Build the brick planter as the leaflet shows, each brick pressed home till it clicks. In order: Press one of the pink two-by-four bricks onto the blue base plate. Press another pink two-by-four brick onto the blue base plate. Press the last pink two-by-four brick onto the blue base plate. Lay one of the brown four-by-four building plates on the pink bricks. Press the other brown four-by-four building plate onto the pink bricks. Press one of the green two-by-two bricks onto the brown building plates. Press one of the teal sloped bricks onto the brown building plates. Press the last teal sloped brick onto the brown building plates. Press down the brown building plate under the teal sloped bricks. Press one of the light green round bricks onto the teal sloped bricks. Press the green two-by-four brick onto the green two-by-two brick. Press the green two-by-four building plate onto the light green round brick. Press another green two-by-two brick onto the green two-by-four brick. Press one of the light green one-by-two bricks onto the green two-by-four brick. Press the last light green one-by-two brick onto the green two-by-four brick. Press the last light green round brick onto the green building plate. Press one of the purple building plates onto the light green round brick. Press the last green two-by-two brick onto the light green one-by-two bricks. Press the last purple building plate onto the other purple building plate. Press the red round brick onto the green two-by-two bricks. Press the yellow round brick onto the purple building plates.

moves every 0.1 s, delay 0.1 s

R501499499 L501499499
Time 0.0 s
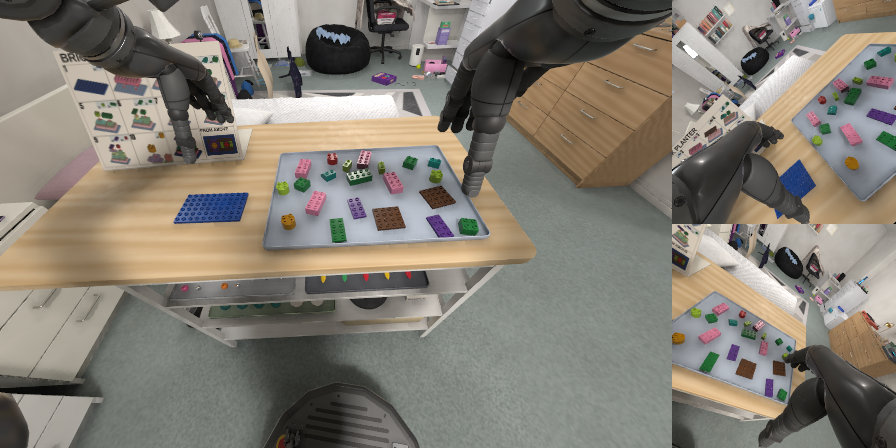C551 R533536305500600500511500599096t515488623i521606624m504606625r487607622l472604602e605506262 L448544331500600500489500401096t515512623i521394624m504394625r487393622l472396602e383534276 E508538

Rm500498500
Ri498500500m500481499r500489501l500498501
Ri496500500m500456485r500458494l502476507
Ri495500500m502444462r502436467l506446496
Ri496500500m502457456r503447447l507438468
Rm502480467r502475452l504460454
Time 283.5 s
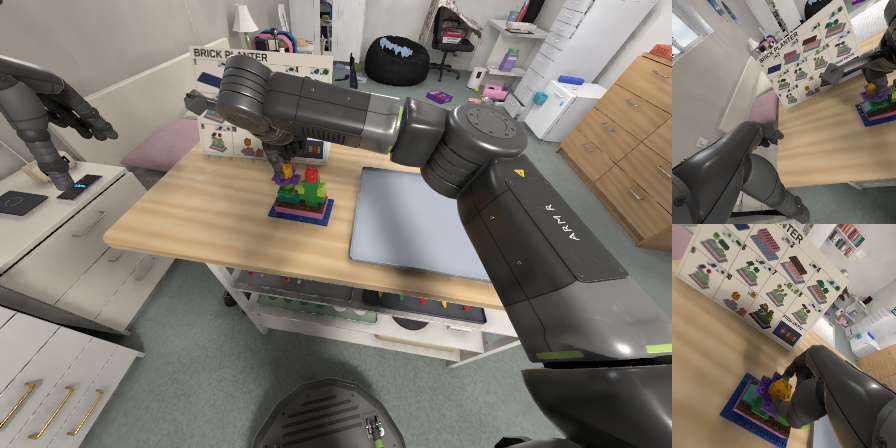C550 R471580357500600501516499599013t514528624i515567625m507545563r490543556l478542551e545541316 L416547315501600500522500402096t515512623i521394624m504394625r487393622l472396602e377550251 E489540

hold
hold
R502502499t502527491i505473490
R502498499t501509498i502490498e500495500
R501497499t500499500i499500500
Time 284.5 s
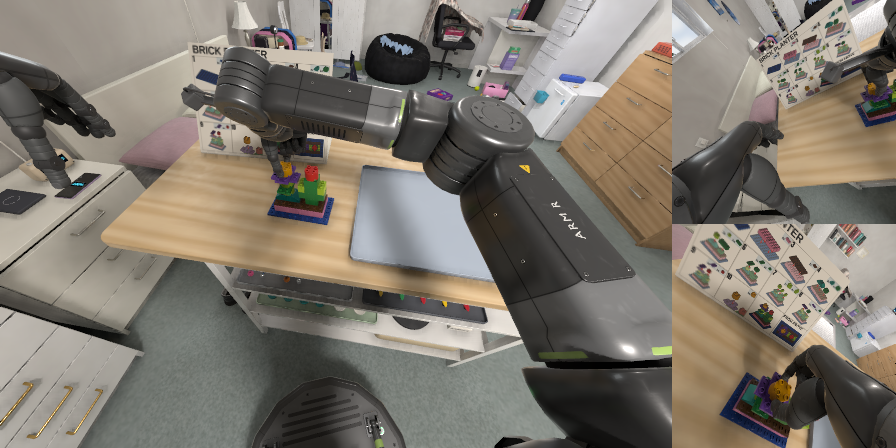C551 R472579356500600500516500599018t514525624i514570625m507545563r490543556l478542551e546538315 L416546314501600500522500402096t515512623i521394624m504394625r487393622l472396602e378549251 E489540

R510480497t501491500i501509500m500499507r500497504l501497503
R520479495t501489500i501512500m500499507r500499506l501497504
R534480492t501485500i501516500m499500506l501499505
R543482490t500483500i500518500m499500504r500499503
R548486489t500482500i500517500r500500502l500501503e544496498
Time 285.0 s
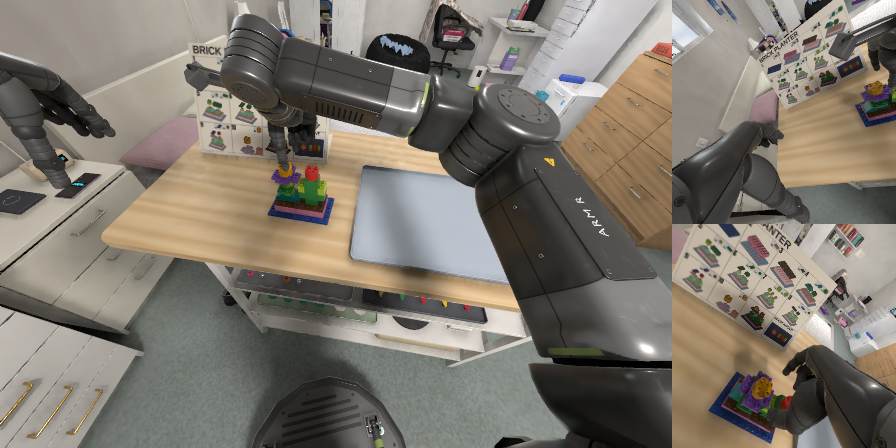C551 R479570354500600500516500599038t515511624i515585625m507543571r490540562l478539556e552535315 L416546314501600500522500402096t515512623i521394624m504394625r487393622l472396602e378549251 E489540

R549489488t500482499i500513499m500500502r500500502l500500502e546496495
R549493488i500509498r500500502e547499493
R549496488r500500502e546501491
R544501490l501500501
R536503492
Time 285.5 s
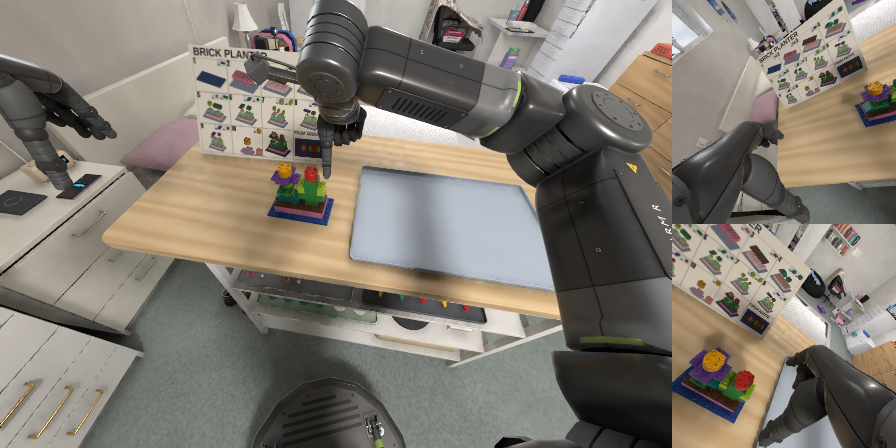C551 R502566350500600500516500599070t515488623i515603625m506544574r490540565l478539559e575534313 L416546315501600500522500402096t515512623i521394624m504394625r487393622l472396602e377550251 E489540

R525507494
R514508495
R506505497
R502502499
hold
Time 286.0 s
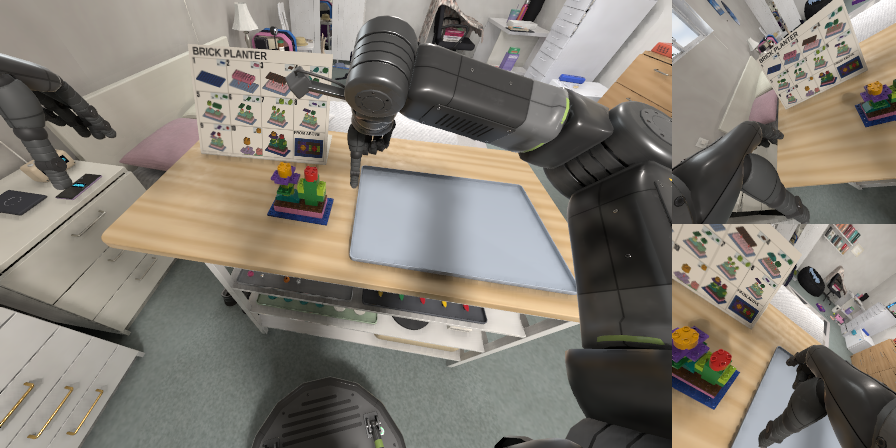C551 R513569347500600500516500599070t515488623i515603624m506544574r490540566l479539560e586537310 L416546315501600500522500402096t515512623i521394624m504394625r487393622l472396602e377550251 E489540

hold
hold
hold
hold
hold
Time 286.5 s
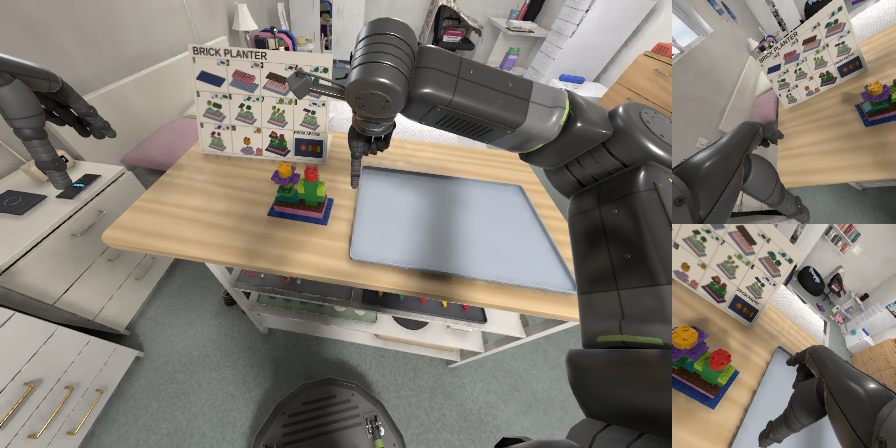C551 R513569348500600500516500599070t515488623i515603624m506544574r490540566l479539560e586537310 L416546315501600500522500402096t515512623i521394624m504394625r487393622l472396602e377549251 E489540

hold
hold
hold
hold
hold
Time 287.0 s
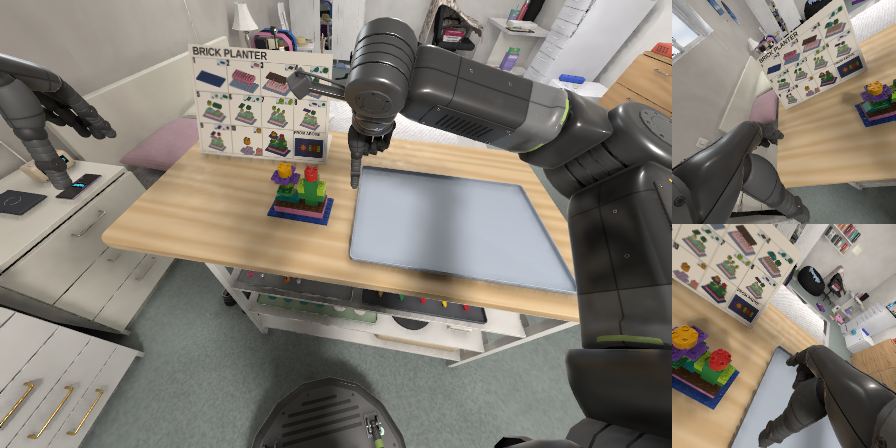C551 R513569348500600500516500599070t515488623i515603624m506544574r490540566l479539560e586537310 L416546315501600500522500402096t515512623i521394624m504394625r487393622l472396602e377549251 E489540

done
